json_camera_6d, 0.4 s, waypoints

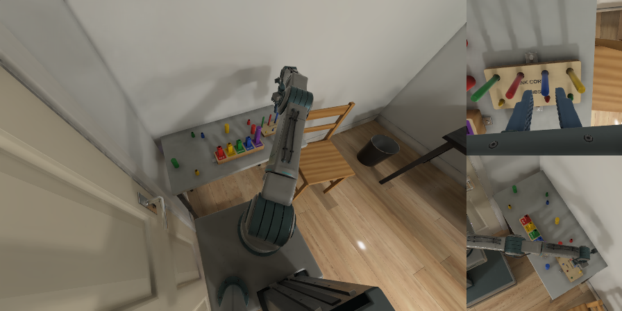R 279 -281 985, 0 57 82, 92 -32 22, 29. Base. Head -19 55. Camera 774, 0 -57 -82
{"arm": {"position": [0.279, -0.281, 0.985], "rotation": [-0.387, -0.755, 0.529, 0.922, -0.316, 0.223], "gripper": 0.029}, "base": [0.000, 0.000, 0.000], "head": [-0.330, 0.966]}

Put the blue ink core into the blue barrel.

{"arm": {"position": [0.280, -0.271, 1.000], "rotation": [-0.386, -0.756, 0.529, 0.922, -0.316, 0.222], "gripper": 0.029}, "base": [0.000, 0.000, 0.001], "head": [-0.325, 0.966]}
